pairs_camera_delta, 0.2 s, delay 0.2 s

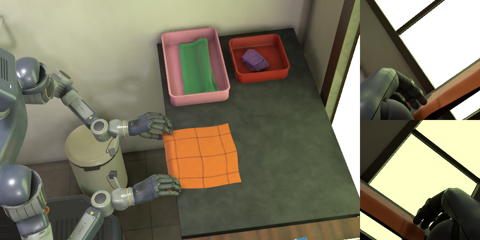R -22 222 1657, 84 17 51, 49 -63 -60, 24, tips 15 27 125, 21 66 125, 4 67 125, -12 68 121, -28 69 109. L -48 51 1796, 86 31 40, -51 54 67, 22, tips 15 -29 125, 21 -64 126, 4 -66 125, -13 -66 122, -28 -68 109. Base. Camera 1429, -5 -62 -78

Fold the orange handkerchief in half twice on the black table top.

R: position x=-2 y=-2 z=-4 grip=-16 thumb thumb_x=+0 thumb_y=+8 thumb_z=+0 index index_x=+0 index_y=-8 index_z=+0 middle middle_x=+0 middle_y=-10 middle_z=+0 ring ring_x=+0 ring_y=-7 ring_z=+0 little little_x=+0 little_y=-8 little_z=+0 | L: position x=-2 y=-1 z=-4 grip=-17 thumb thumb_x=+0 thumb_y=-9 thumb_z=+0 index index_x=+0 index_y=+10 index_z=+0 middle middle_x=+0 middle_y=+8 middle_z=+0 ring ring_x=+0 ring_y=+9 ring_z=+0 little little_x=+0 little_y=+8 little_z=+0 | base forward=+0 left=+0 turn_left=+0.0
